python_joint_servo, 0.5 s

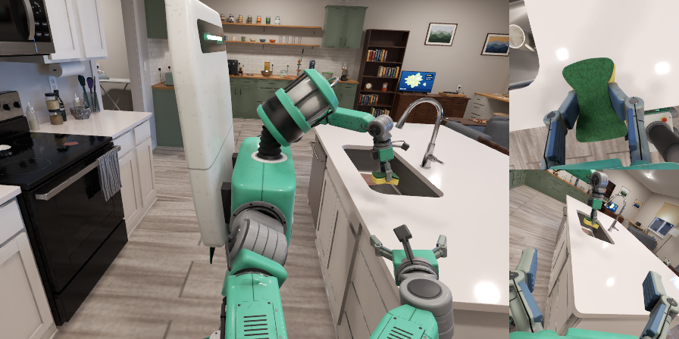R joints 156 92 28 139 -15 -27 92, 356 -215 239, 28 96 -7, 93 -25 26, 116. L joints 121 58 70 108 94 79 49, 535 353 152, 31 0 -95, 1 -100 1, 33. Torso joints 302. Base. Camera 26 -778 624, -3 92 -39, 100 5 4
right.servo_j([2.721, 1.601, 0.494, 2.428, -0.258, -0.464, 1.601])
right.gripper.move(0.116)
left.servo_j([2.114, 1.004, 1.214, 1.878, 1.636, 1.372, 0.856])
left.gripper.move(0.033)
torso.move(0.302)
base.move(0.000, 0.000, 0.000)

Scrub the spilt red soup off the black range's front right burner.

right.servo_j([2.721, 1.596, 0.491, 2.428, -0.251, -0.461, 1.594])
left.servo_j([2.118, 1.015, 1.211, 1.871, 1.641, 1.381, 0.827])
left.gripper.move(0.041)
